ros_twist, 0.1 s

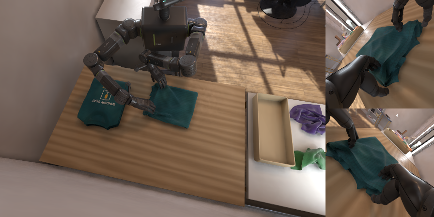R 512 -121 48, 0 11 -99, 3 99 11, 62, tips 15 8 124, 21 85 126, 4 85 125, -12 86 121, -28 88 109. L 318 -52 31, 5 5 -100, -72 -69 -7, 72, tips 15 -3 124, 21 -90 126, 4 -90 126, -13 -90 122, -28 -92 108. Base. Camera 968 -4 1070, -40 -1 -92, 0 100 -1

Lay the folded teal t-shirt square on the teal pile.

right_twist: {linear: {x: 0.035, y: -0.015, z: -0.006}, angular: {x: 0.15, y: -0.04, z: 0.00}}
right_gripper: {position: 0.062}
right_thumb: {thumb_x: 0.000, thumb_y: 0.000, thumb_z: 0.000}
right_index: {index_x: 0.000, index_y: 0.000, index_z: 0.000}
right_middle: {middle_x: 0.000, middle_y: 0.000, middle_z: 0.000}
right_ring: {ring_x: 0.000, ring_y: 0.000, ring_z: 0.000}
right_little: {little_x: 0.000, little_y: 0.000, little_z: 0.000}
left_twist: {linear: {x: 0.000, y: 0.000, z: 0.000}, angular: {x: 0.00, y: 0.00, z: 0.00}}
left_gripper: {position: 0.071}
left_thumb: {thumb_x: 0.000, thumb_y: 0.000, thumb_z: 0.000}
left_index: {index_x: 0.000, index_y: 0.000, index_z: 0.000}
left_middle: {middle_x: 0.000, middle_y: 0.000, middle_z: 0.000}
left_ring: {ring_x: 0.000, ring_y: 0.000, ring_z: 0.000}
left_little: {little_x: 0.000, little_y: 0.000, little_z: 0.000}
cmd_vel: {linear: {x: 0.000, y: 0.000}, angular: {z: 0.00}}
